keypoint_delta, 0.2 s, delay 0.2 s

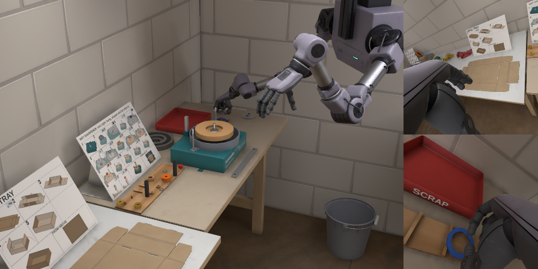R 101 1146 2664, -1 100 -4, -80 2 60, 5, tips 16 32 109, 22 60 109, 5 44 74, -11 40 66, -27 38 59. L 232 675 1605, 0 100 0, 96 0 29, 96, tips 15 12 123, 26 -105 124, 5 -106 125, -16 -106 122, -40 -102 103. Base. Camera 1202, -1 43 90, 100 1 0

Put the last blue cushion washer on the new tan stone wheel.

R495497500506500502497500504t500500500i499500500m500500500r500500500l500500499 L500500500 B500500500
